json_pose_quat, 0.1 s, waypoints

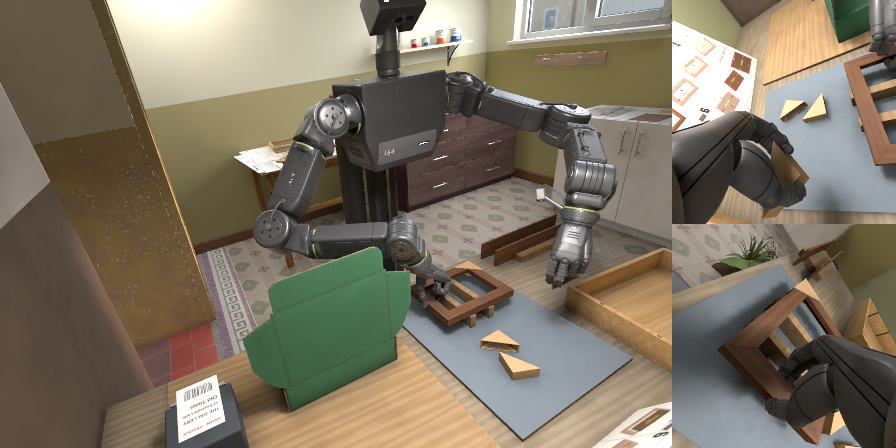R 373 -139 877, 16 -17 -97, 0 98 -18, 18, tips 13 24 104, 19 54 105, 6 55 105, -9 36 47, -18 35 43. L 543 51 968, -15 13 -98, -45 87 19, 31, tips 12 -15 104, 20 -59 105, 5 -58 105, -8 -35 51, -18 -34 46. Base. Camera 909 -593 1442, -83 36 -43, 46 88 -13
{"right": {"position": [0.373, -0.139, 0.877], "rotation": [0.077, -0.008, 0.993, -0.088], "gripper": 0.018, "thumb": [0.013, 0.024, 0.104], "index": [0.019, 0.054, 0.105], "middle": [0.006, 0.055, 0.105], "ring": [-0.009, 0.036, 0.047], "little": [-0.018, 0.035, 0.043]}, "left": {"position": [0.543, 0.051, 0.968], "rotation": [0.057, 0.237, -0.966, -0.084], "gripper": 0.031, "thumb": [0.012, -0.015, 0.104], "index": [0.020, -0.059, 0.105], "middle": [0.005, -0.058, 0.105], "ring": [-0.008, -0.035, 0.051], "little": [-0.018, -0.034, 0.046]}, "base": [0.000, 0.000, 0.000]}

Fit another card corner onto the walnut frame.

{"right": {"position": [0.373, -0.138, 0.878], "rotation": [0.077, -0.008, 0.993, -0.087], "gripper": 0.004, "thumb": [0.017, 0.048, 0.095], "index": [0.017, 0.039, 0.099], "middle": [0.005, 0.042, 0.100], "ring": [-0.008, 0.035, 0.047], "little": [-0.018, 0.034, 0.044]}, "left": {"position": [0.535, 0.054, 0.971], "rotation": [0.056, 0.130, -0.985, -0.094], "gripper": 0.017, "thumb": [0.013, -0.020, 0.104], "index": [0.019, -0.057, 0.105], "middle": [0.005, -0.057, 0.105], "ring": [-0.008, -0.034, 0.052], "little": [-0.018, -0.034, 0.047]}}
